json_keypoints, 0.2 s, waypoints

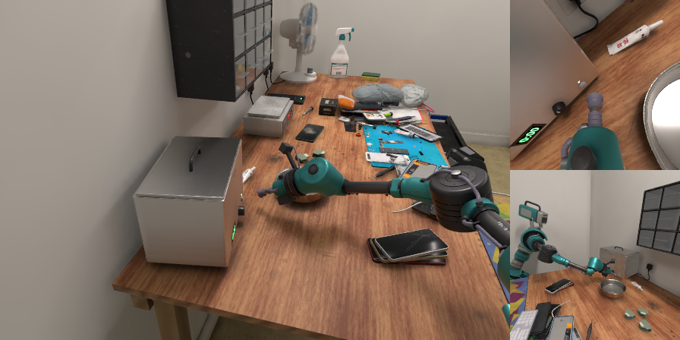R 544 -633 44, 83 -18 -53, -34 -91 -22, 40. Camera 356 98 554, 23 -83 -50, -96 -27 0
{"arm": {"points": [445.1, -610.7, 107.2, 554.8, -605.3, 50.3, 534.2, -660.1, 37.1]}}

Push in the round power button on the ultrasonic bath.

{"arm": {"points": [420.1, -615.2, 130.8, 529.7, -609.2, 73.7, 509.3, -664.1, 60.4]}}
